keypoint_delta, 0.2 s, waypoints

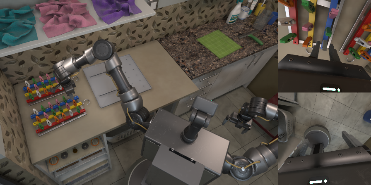R 639 1095 539, 0 100 0, 88 0 -47, 110. L -369 1052 713, 0 100 0, -53 0 85, 30. Base. Camera 1977, 4 81 58, 100 -6 0

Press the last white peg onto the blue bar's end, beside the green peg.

R501500500499500499499501499 L507461501499499500499499500 B500500500
